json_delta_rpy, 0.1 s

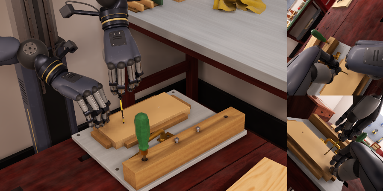R 432 -91 37, 36 14 -92, 87 32 39, 2, tips 14 39 124, 21 56 125, 4 55 125, -12 57 121, -28 58 110. L 453 -50 110, -1 1 -100, -90 44 1, 0, tips 15 -49 121, 22 -48 123, 7 -50 124, -13 -48 122, -28 -50 109. Base. Camera 1218 -511 617, -71 49 -51, 60 80 -6

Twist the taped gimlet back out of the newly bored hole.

{"right": {"grip": 0.19}, "left": {"position": {"x": 1.1, "y": -0.6, "z": -0.1}, "rotation": {"roll": 0.1, "pitch": -0.3, "yaw": 11.7}}}
